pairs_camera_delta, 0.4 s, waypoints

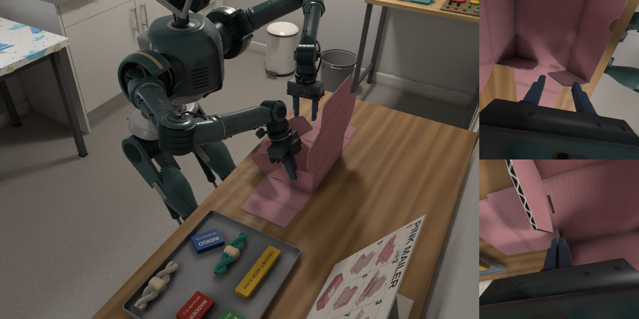R 160 44 1273, 33 85 42, 53 -53 66, 2. L 217 -148 1424, 8 81 59, -85 -26 46, 52. Base. Camera 1682, 0 -78 -63

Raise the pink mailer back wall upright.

R: position x=-1 y=+3 z=+3 rotation rx=+0.4 ry=-0.6 rz=+0.5 grip=-2 | L: position x=+19 y=+11 z=-6 rotation rx=-0.1 ry=+0.0 rz=+0.0 | base forward=+0 left=+0 turn_left=+0.0
